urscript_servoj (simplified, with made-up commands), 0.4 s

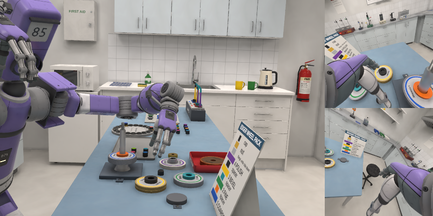R joints 38 132 45 114 -56 81 -132, 370 -198 364, 0 0 -100, 100 0 0, 96, tips 15 -12 123, 21 106 124, 4 106 125, -13 107 122. L joints 98 66 -48 96 112 -80 -16, 491 246 103, -24 -23 -94, -64 76 -2, 96, tips 15 12 123, 23 -102 125, 6 -106 125, -10 -40 65. Torso joints 346. Base. Camera 1038 -720 427, -47 87 -17, 88 48 3
right: servoj([0.6577, 2.3119, 0.7816, 1.9814, -0.9713, 1.4065, -2.3085])
right: rq_move(0)
right: set_thumb([0.015, -0.012, 0.123])
right: set_index([0.021, 0.106, 0.124])
right: set_middle([0.004, 0.106, 0.125])
right: set_ring([-0.013, 0.107, 0.122])
left: servoj([1.7031, 1.1499, -0.8415, 1.6722, 1.9612, -1.3996, -0.2762])
left: rq_move(0)
left: set_thumb([0.015, 0.012, 0.123])
left: set_index([0.023, -0.102, 0.125])
left: set_middle([0.006, -0.106, 0.125])
left: set_ring([-0.010, -0.040, 0.065])
set_torso([0.346])
set_base([0.000, 0.000, 0.0000])

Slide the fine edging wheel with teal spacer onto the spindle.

left: servoj([1.8062, 0.8854, -0.8743, 1.2078, 1.8302, -1.5048, -0.4915])
left: set_index([0.024, -0.106, 0.124])
left: set_ring([-0.010, -0.040, 0.066])
set_base([0.000, 0.000, -0.0004])
